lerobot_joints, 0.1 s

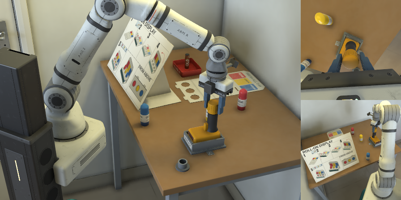R joints 68 25 95 0 61 127, 259 -503 152, 0 0 -100, -27 -96 0, 48. Torso joints 427. Base. Camera -998 -931 1024, 74 40 -54, 47 -88 -1
{"j1.pos": 68.4, "j2.pos": 24.8, "j3.pos": 94.8, "j4.pos": -0.2, "j5.pos": 60.8, "j6.pos": 127.4, "grip.pos": 44, "t1.pos": 427.2, "forward.pos": 0.0, "left.pos": 0.0, "turn_left.pos": 0.0}

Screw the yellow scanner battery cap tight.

{"j1.pos": 68.5, "j2.pos": 24.9, "j3.pos": 94.5, "j4.pos": 0.1, "j5.pos": 61.2, "j6.pos": 100.7, "grip.pos": 44, "t1.pos": 427.3, "forward.pos": 0.0, "left.pos": 0.0, "turn_left.pos": 0.0}
